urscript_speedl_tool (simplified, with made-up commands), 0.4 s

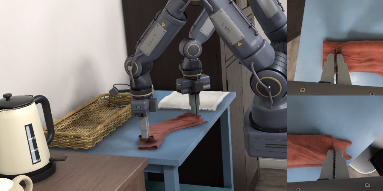R 135 513 1629, 0 100 0, 92 0 38, 2. L -44 512 1425, 0 100 0, 22 0 98, 3. Base. Camera 1337, -3 26 96, 100 10 0

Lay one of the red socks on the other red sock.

right: speedl(in_tool([-0.016, 0.009, 0.041, 0.00, 0.00, 0.00]), a=5)
right: rq_move(255)
left: speedl(in_tool([-0.015, -0.009, 0.042, 0.00, 0.00, 0.00]), a=5)
left: rq_move(242)
set_base([0.000, 0.000, 0.000])
